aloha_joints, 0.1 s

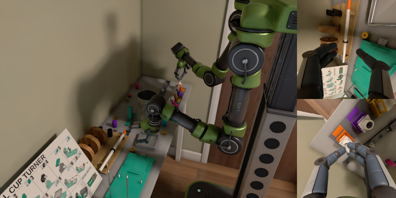R joints 38 14 93 -35 -103 -96, 425 -545 904, 10 6 -99, 64 76 11, 2, tips 0 -10 145, 12 10 146, -12 9 146. L joints -3 -8 119 0 -106 3, 506 202 929, 71 0 -71, -71 0 -71, 47, tips 0 33 145, 12 -31 147, -12 -31 147. Torso joints 684. Base. Camera 157 1104 1751, 25 -81 -53, -95 -30 2
[-0.059, -0.142, 2.080, -0.004, -1.848, 0.058, 0.37, 0.000, 0.033, 0.145, 0.012, -0.031, 0.147, -0.012, -0.031, 0.147, 0.657, 0.240, 1.624, -0.611, -1.804, -1.681, 0.02, 0.000, -0.010, 0.145, 0.012, 0.010, 0.146, -0.012, 0.009, 0.146, 0.684, 0.000, 0.000, 0.000]

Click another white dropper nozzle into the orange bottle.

[-0.061, -0.140, 2.080, -0.005, -1.849, 0.060, 0.38, 0.000, 0.033, 0.145, 0.012, -0.032, 0.146, -0.012, -0.032, 0.146, 0.655, 0.240, 1.608, -0.612, -1.798, -1.675, 0.00, 0.000, -0.006, 0.144, 0.012, 0.009, 0.146, -0.012, 0.009, 0.147, 0.683, 0.000, 0.000, 0.000]
